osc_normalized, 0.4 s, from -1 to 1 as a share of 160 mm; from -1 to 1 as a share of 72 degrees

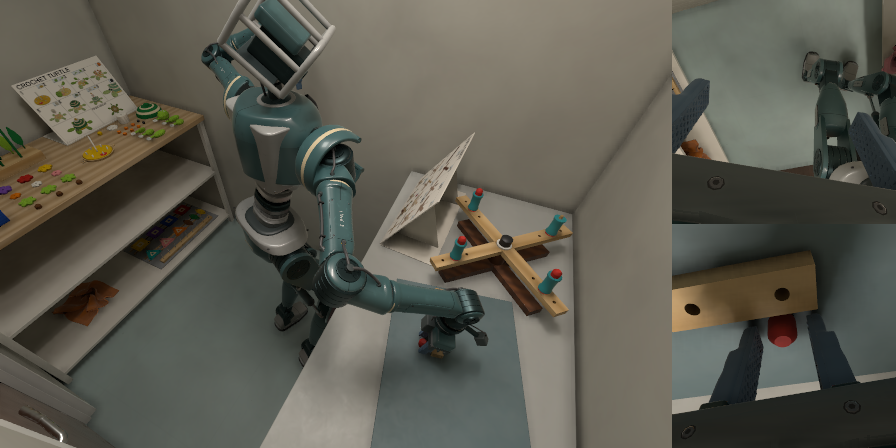R 60 -594 27, -16 20 -97, -75 -66 -1, 36. L 284 362 351, 1 0 -100, -1 -100 0, 110. Base. Camera -358 -762 865, 43 56 -71, 79 -61 0

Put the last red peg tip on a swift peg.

[0.000, 0.001, -0.010, 0.000, 0.000, 0.000, 0.78, 0.000, 0.000, 0.000, 0.000, 0.000, 0.000, -1.00, 0.000, 0.000, 0.000]
